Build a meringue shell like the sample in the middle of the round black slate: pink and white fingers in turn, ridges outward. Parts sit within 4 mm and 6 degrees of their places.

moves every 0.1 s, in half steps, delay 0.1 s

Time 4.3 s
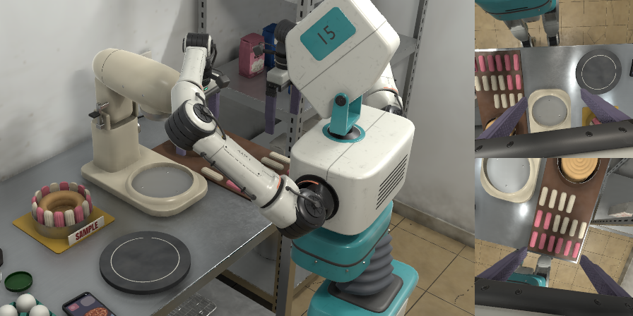C532 R538747687500600500554500584128e599692729 L481740644500600500446500416128e481684570

hold
L513500495
L532500488
L542498485
L542500485
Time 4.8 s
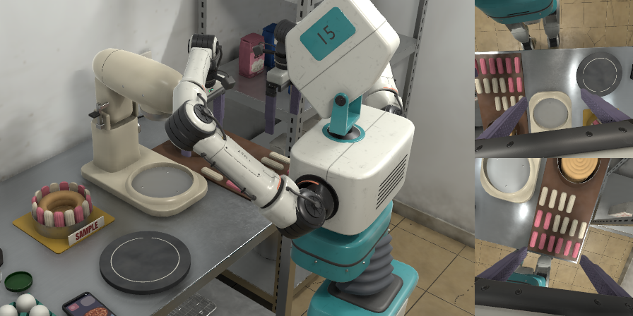C532 R538747687500600500554500584128e599692729 L485740642500600500446500416128e482684568

L528500490
hold
L502500499
hold
hold
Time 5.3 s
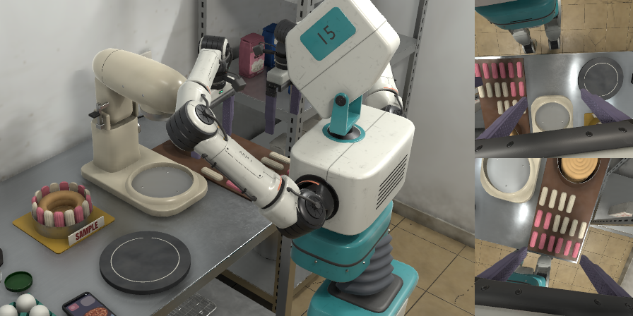C532 R538747687500600500554500584128e599692729 L490740640500600500446500416128e482683566

B500500504
B498500515
B497500529
B496500543
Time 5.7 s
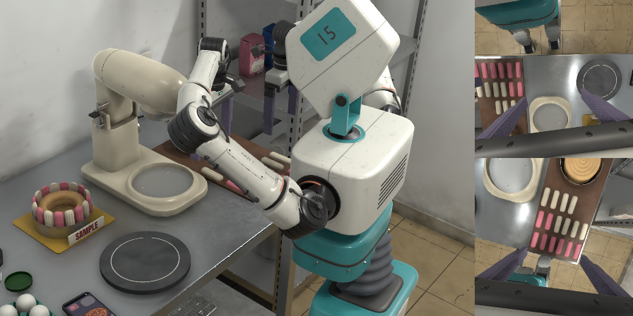C532 R535747684500600500550500587128e594692729 L489740636500600500450500413128e485683562

R499500498 L499500498 B495500555
R497500499 L499500498 B493500563
B493499568
B493499571
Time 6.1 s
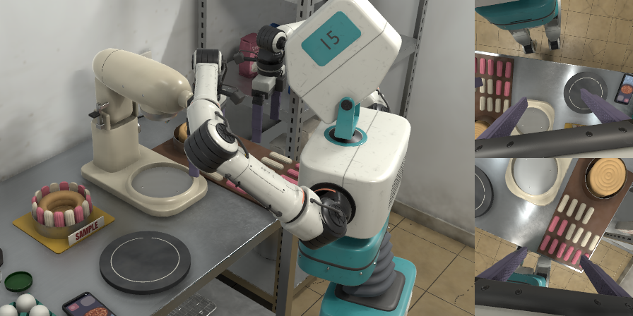C532 R523747672500600500533500594128e573692727 L488740616500600500467500405128e497683542

R500500500 L500500500 B493499570
B493500566
B494500559
B495500549
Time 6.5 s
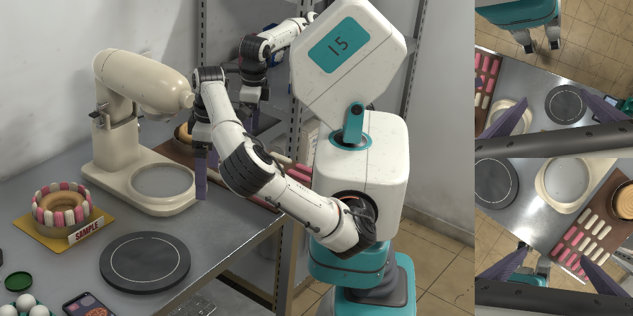C532 R514747657500600500513500599128e551692721 L490740594500600500487500401128e515683524

B496500537
B498500523
R502500502 L500500502 B499500510
L498500504
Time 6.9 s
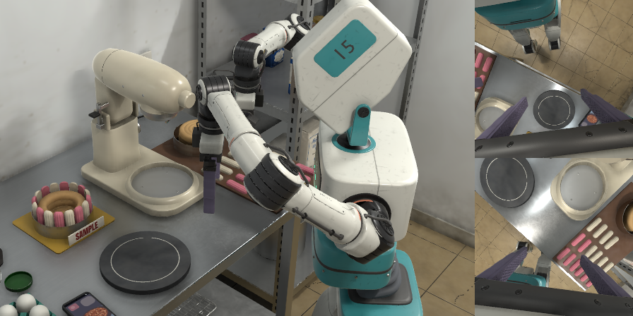C532 R511747651500600500505500600128e543692718 L493740587500600500495500400128e522683518

hold
hold
hold
R499508524500504500500 L507508474
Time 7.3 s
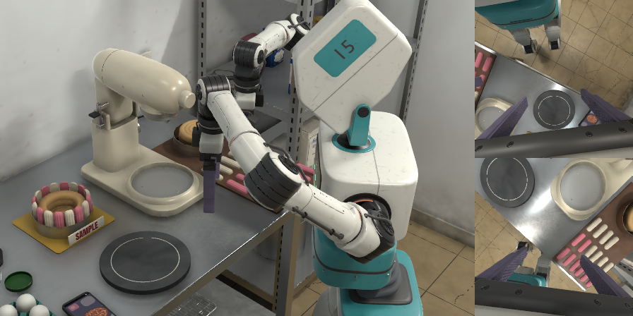C532 R511747651500600500505500600128e543692718 L492740587500600500495500400128e522683519

R496518552500510500500 L516516449
R495526574500516500500 L522520431
R493532590500520500500e546548554 L525522421e533520427
R491534598500520500500e550550550 L525522419e537524427
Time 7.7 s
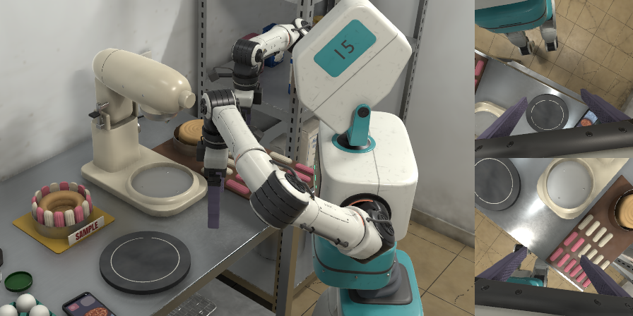C532 R510752666500600499516501599128e551701728 L497744573499600501495501400128e527687504

R487534598502520500500e547552542 L525522419e538532429
R481536597502520500500e541550533 L525524419e540536433
R473534595502520500500e535544525 L523524419e542540435
R467532595502520500500e527536519 L525524419e544544438
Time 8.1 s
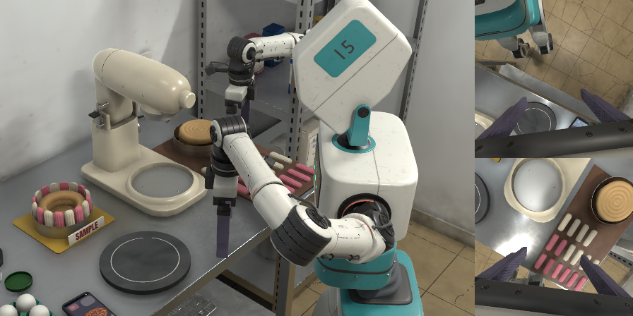C532 R506760688500600499531501595128e561712736 L502749555499600501495501400128e537695488

R463534593502520500500e520530513 L525524421e546546444
R459534591502520500500e512522508 L520520433e542542455
R457534591502520500500 L516514449e531532471
R455534590502522500500 L507506472
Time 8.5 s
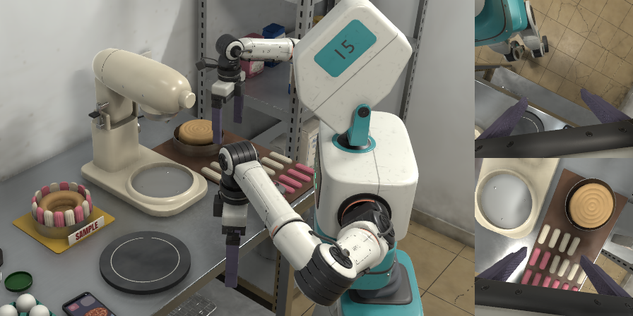C532 R499767706501600499544501590128e564717738 L506754541499600501495501400128e544703479

R455534590502520502500 L502502492
R455534588502520502500
R457530585502520502500
R466524567504514502500
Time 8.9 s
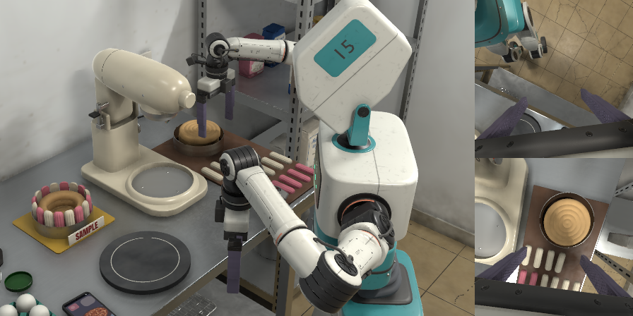C532 R490775725501600499557501582128e563720738 L507754539500600500495500400128e547705477

R474516547504510502500
R485508523
R494502508
hold
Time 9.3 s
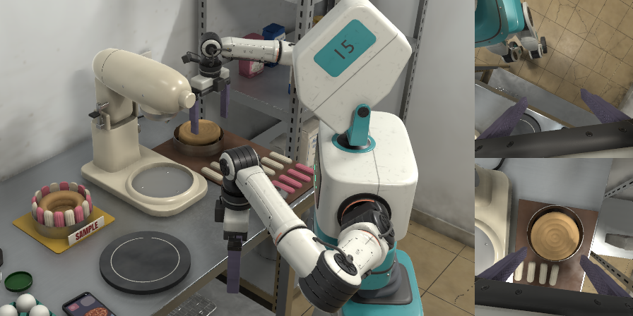C532 R485778734500600500562500578128e560720737 L507754539500600500495500400128e546705477

hold
R498514496
R498528496
R498536496
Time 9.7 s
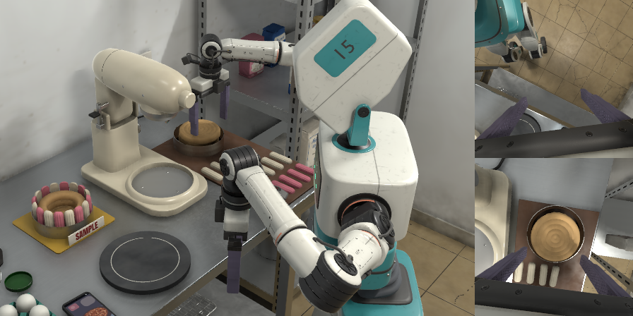C532 R485781734500600500562500578128e560721738 L507754539500600500495500400128e546705477

R498534498500502500500
R498532502e498500500
R498526504
R494514504
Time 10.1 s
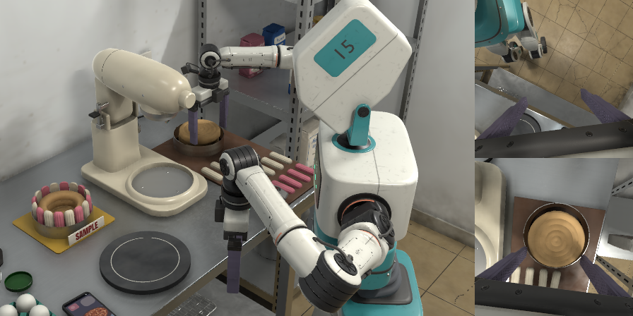C532 R485788734500600500563500578128e560722738 L507754539500600500495500400128e546705477

R492508506
R494502504
hold
hold
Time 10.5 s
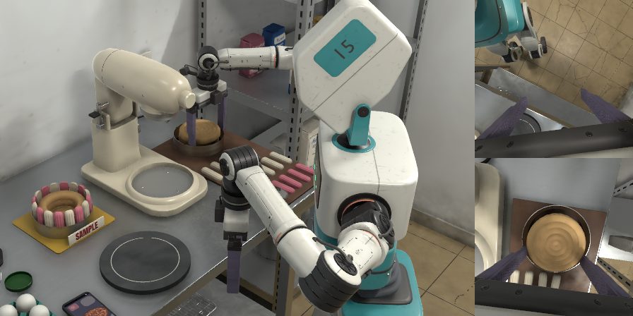C532 R483789735500600500563500578128e559722737 L507754539500600500495500400128e546705477

R500500500500500500495
hold
hold
hold
R500498500
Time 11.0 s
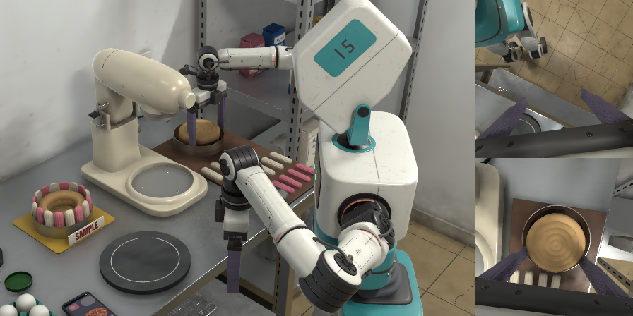C532 R483789735500600500563500578124e559722737 L507754539500600500495500400128e546705477

R500488500
R500478500
R500474500
R500476500
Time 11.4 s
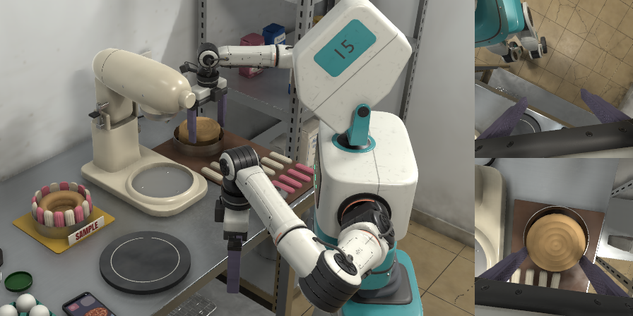C532 R483785735500600500563500578124e559721737 L507754539500600500495500400128e546705477

R500484500
hold
hold
hold
R513500474500494500500
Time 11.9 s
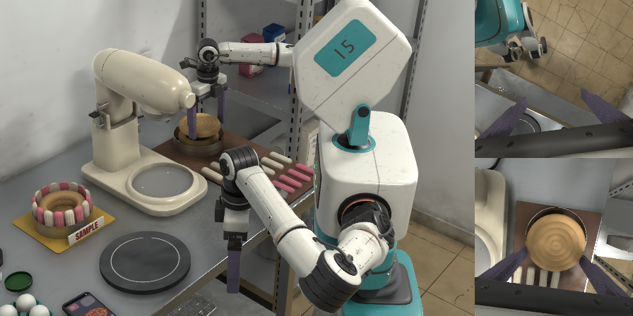C532 R483783735500600500563500578124e559720737 L507754539500600500495500400128e546705477

R528500445500488500500
R539500423500482500500
R547500410500478500500 L500500500
R549500402498478500500
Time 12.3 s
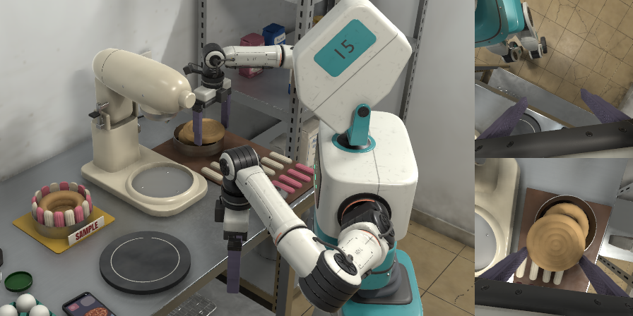C532 R489783724500600501556500583124e562722738 L507754539500600500495500400128e546705477

R550498400498478498500
R552500400498478498500e500490498
R552500400498476498500
R548500398498476498500
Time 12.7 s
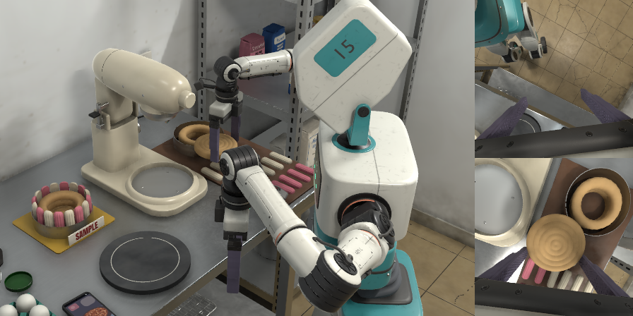C532 R501783699500600501539499592124e564721739 L507754539500600500495500400128e546705477

R542500395498478498500
R530500393498478500500
R520500391498476500500e435456466
R506500388498476498500e418448449
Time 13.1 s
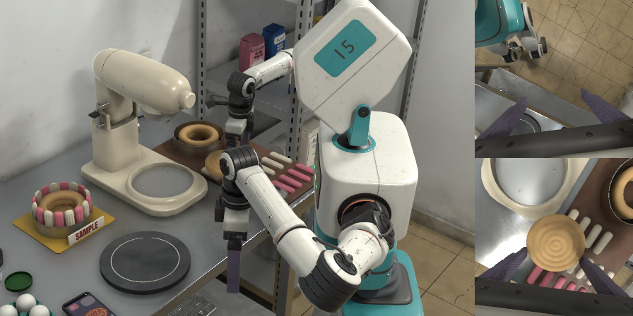C532 R508783679499600501525499597124e557717736 L507754539500600500495500400128e546705477

R490500388498476498500e408454437
R476502389498476500500e407464427
R464504393498476500500e411472419
R450504398496478500500e419482413
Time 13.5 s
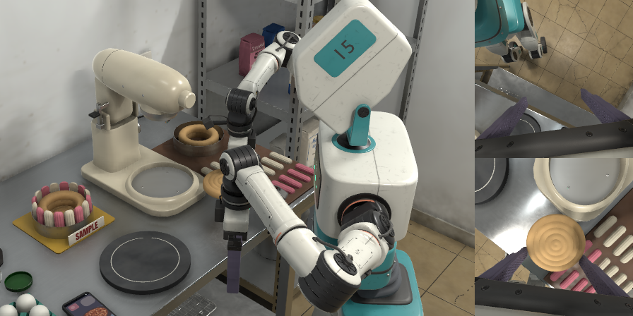C532 R507783655500600501506499600124e538707722 L507754539500600500495500400128e546705477

R437506404496478500500e427494413
R429510411498476500500e433504412
R421510415498476502500
R417510417498478502500
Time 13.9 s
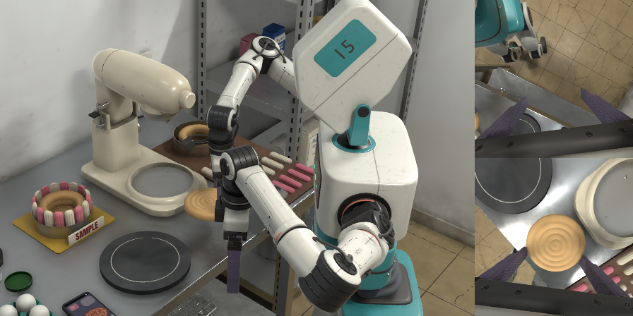C532 R492785632501600501486499599124e518706698 L507754539500600500495500400128e546705477

R417510419498478502500
R417510421498476502500
R417510421498478502500
R417512421498478502500
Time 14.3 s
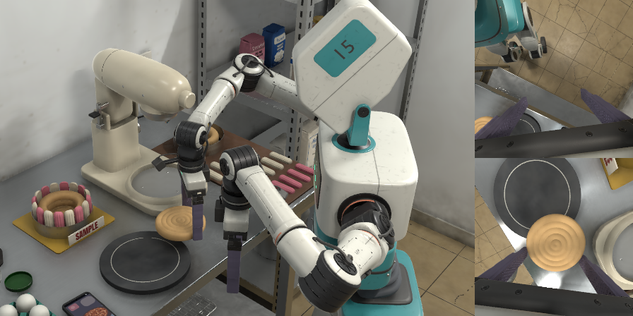C532 R474787615501600501469500595124e508711677 L507754539500600500495500400128e546705477

R421512423498478504500
R436508438500482504500
R453506456500488504500
R473502477
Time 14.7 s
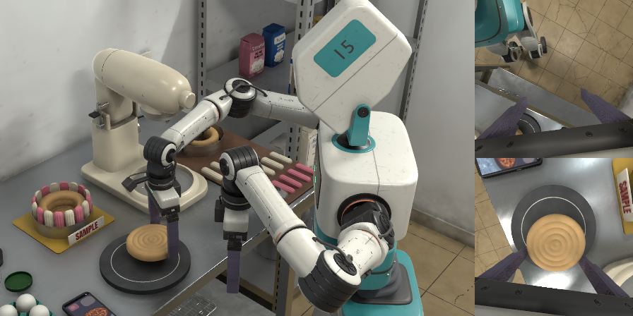C532 R460789600501600501456500590124e506718657 L507754539500600500495500400128e546705477

R488500494498498502500
R496500500
hold
R500502498
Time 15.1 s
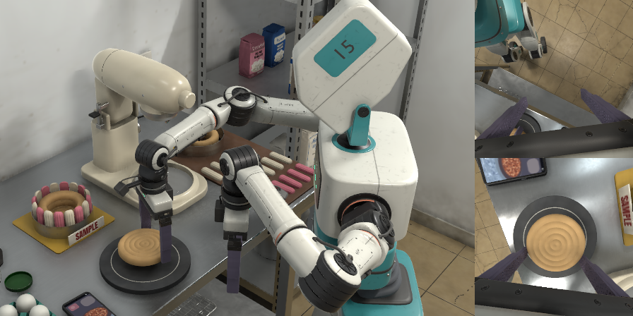C532 R457789599501600500454500589124e506719656 L507754539500600500495500400128e546705477

R500512498500500502500
R500524498
R500528500
R500528500
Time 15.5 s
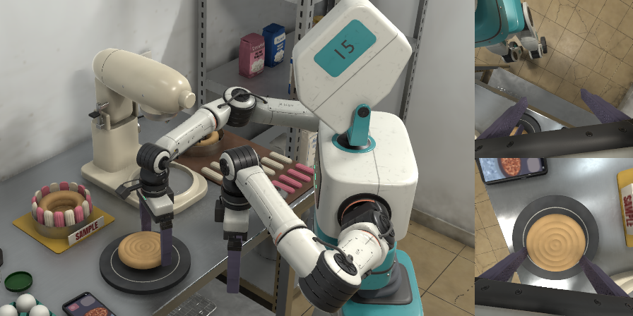C532 R457793598500600500454500589124e505720656 L507754539500600500495500400128e546705477

R500520500
R500512500
R500506500
hold
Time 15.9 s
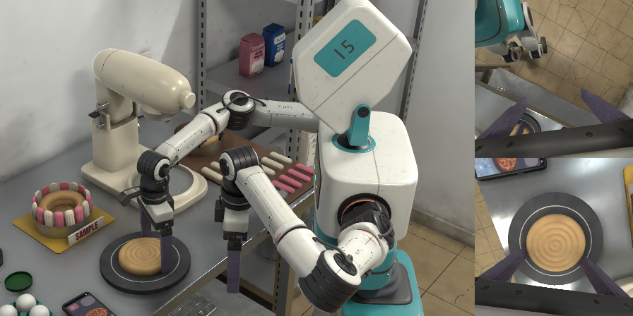C532 R457797598500600500454500589124e505722656 L507754539500600500495500400128e546705477

hold
R500500500500500500503
hold
R500488500
R500466500
R500452500
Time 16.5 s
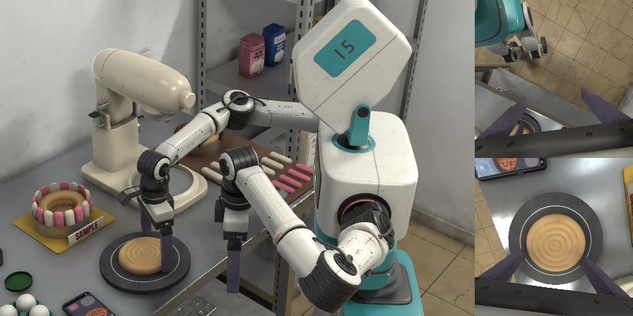C532 R457795598500600500454500589127e505722656 L507754539500600500495500400128e546705477

R500454500e506472496
R500468500
R500484500
hold
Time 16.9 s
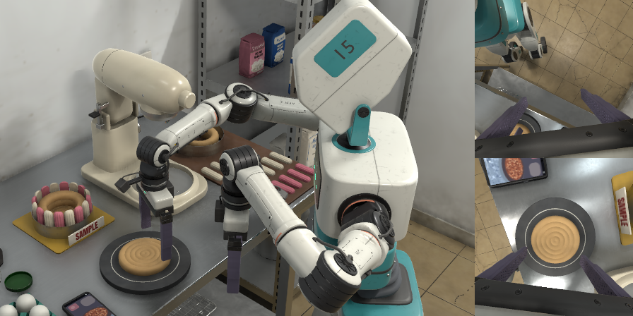C532 R458786598500600500454500589127e506716656 L507754539500600500495500400128e546705477

hold
hold
R521500519500516500460
R545500544500532500460
R562498564500544500460
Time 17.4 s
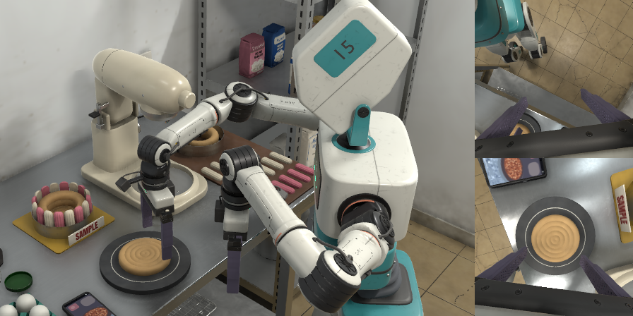C532 R461786601499600500462500592126e506714664 L507754538500600500495500400128e546705477

R575500575500552498460
R581500579500556498460e528464603
R583498581500558498460
R583498581500558498460
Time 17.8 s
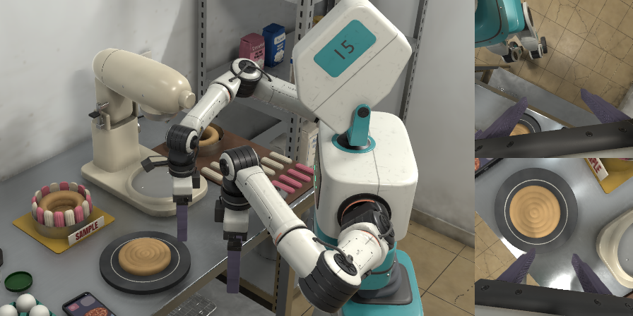C532 R477786617499600500500500600087e512706686 L507754539500600500495500400128e546705477

R583498581500556498460
R581498583500556496460
R579500585500558496462e559484584
R571500589500560498500e569488584
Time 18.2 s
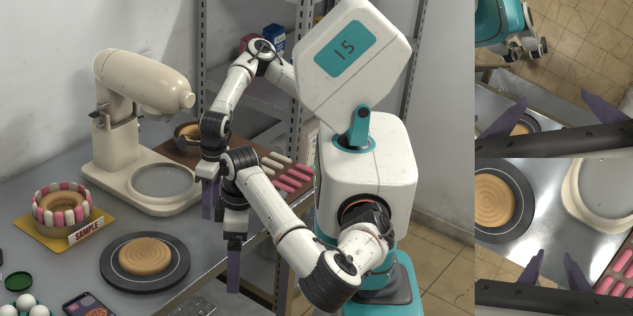C532 R495786635499600500543501591047e524702706 L507754539500600500495500400128e546705477

R563498594500560498500e577500585
R550498604502558496500
R536498609502558498500
R520500611500560498500
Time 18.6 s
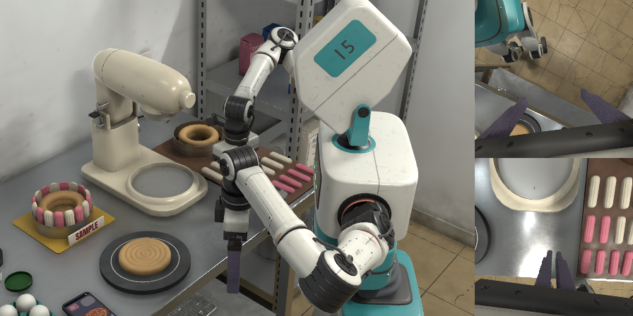C532 R508785657499600500578501563009e544705726 L507754539500600500495500400128e546705477

R508500612500560498500
R492500614502558498500e580540547
R480498613502558498500e563544532
R470498613504558498500e547550526
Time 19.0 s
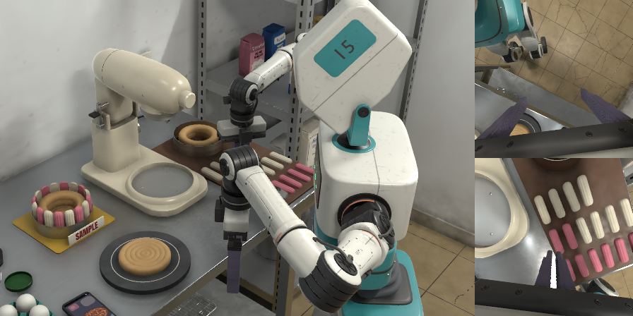C532 R508785681499600499597501523009e562716737 L507754539500600500495500400128e546705477

R466500613504558498500e537536517
R462500611502558500500e526522509
R462498611502558500500e516512505
R464500611502558500500
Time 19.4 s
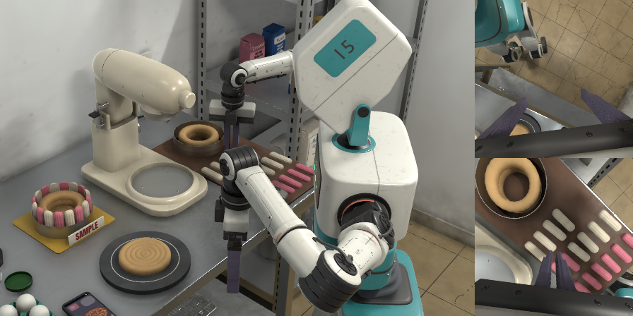C532 R502785702500600499599500484009e567722740 L507754539500600500495500400128e546705477

R464500607502554500500
R471500587504544500500
R480498561504532500500
R489498534502516500500
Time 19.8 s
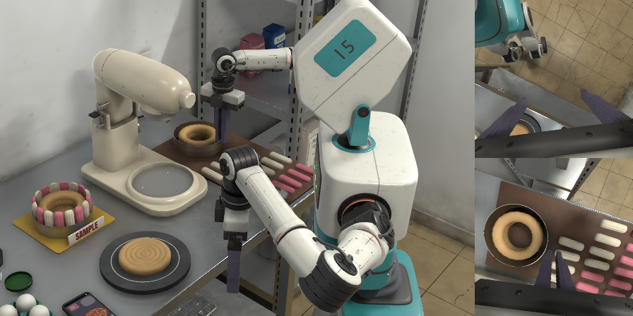C532 R494785725500600499584500445009e568723740 L507754539500600500495500400128e546705477

hold
hold
hold
R498514502
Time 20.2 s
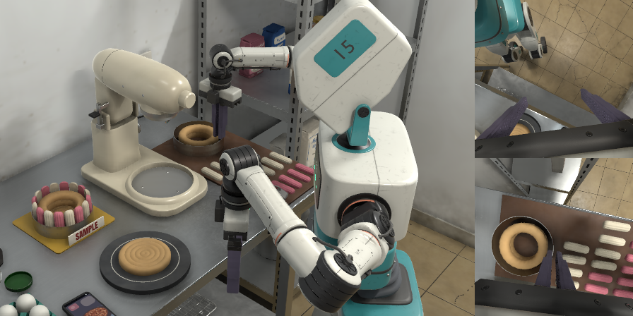C532 R493784728500600500581500442009e567723740 L507754539500600500495500400128e546705477

R498530502502502500500
R500534502
R500530500
R500522500
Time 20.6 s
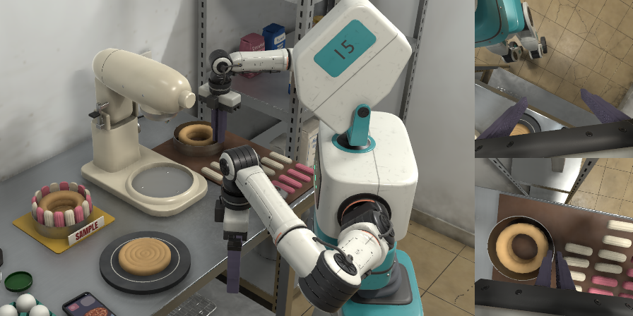C532 R493790728500600501581500441009e567724740 L507754539500600500495500400128e546705477

R500516500
hold
R500502500
hold
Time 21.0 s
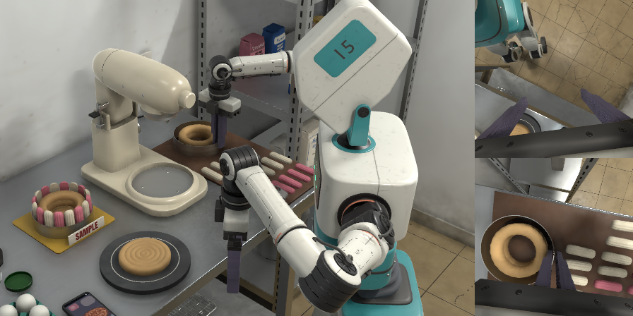C532 R493793728500600501581500441009e567725740 L507754539500600500495500400128e546705477

hold
R500500500500500500491
hold
hold
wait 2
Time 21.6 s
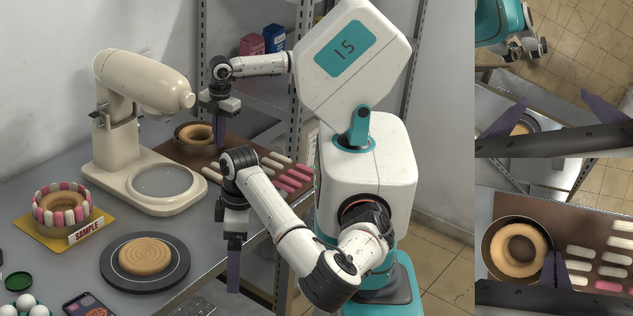C532 R493793728500600501581500441003e567725740 L507754539500600500495500400128e546705477

hold
R500492500
R500480500
R498464500
R500450500
R500446498
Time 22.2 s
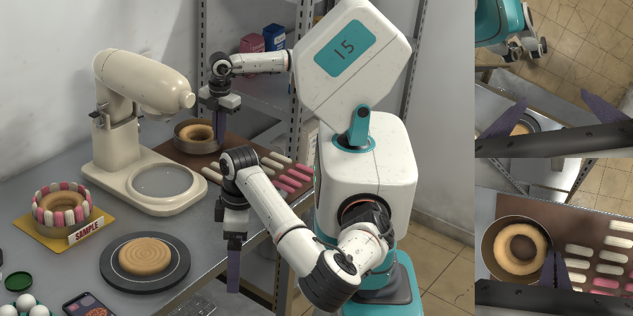C532 R493788728500600500581500441003e567723740 L507754539500600500495500400128e546705477

R500454498
R500470500
hold
hold
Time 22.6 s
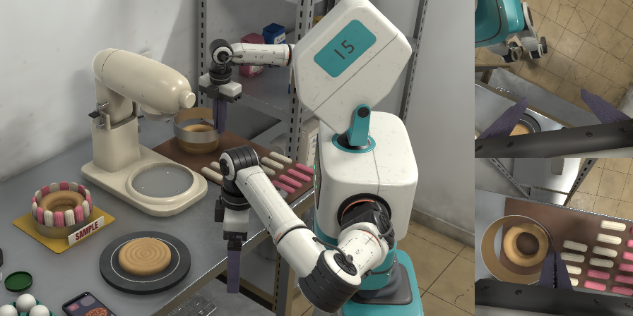C532 R493779728500600500581500441003e567722739 L507754539500600500495500400128e546705477

hold
hold
R507498476500494502500
R518496449500486502500
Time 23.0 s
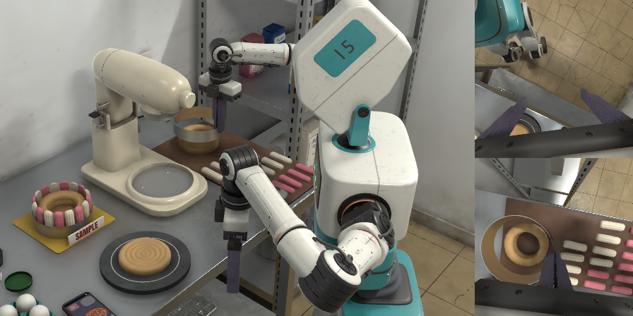C532 R493780728500600500581500441003e567722739 L507754539500600500495500400128e546705477

R527494425502482502500
R531494407500478500500
R533496401498476500500
R534498399498476500500
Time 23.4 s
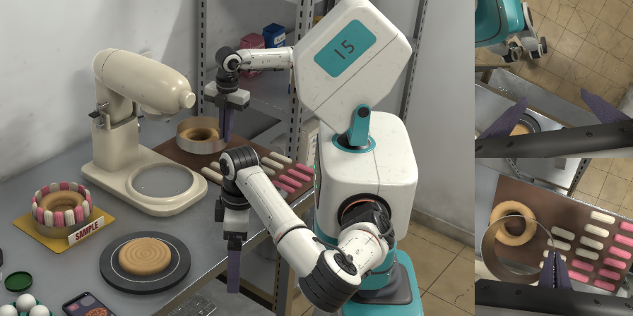C532 R500779707499600501590501456003e567722740 L507754539500600500495500400128e546705477

R534496399500478500500
R534496399500476500500e470470487
R530496399498476498500e463462483
R526496399498476500500e453462476
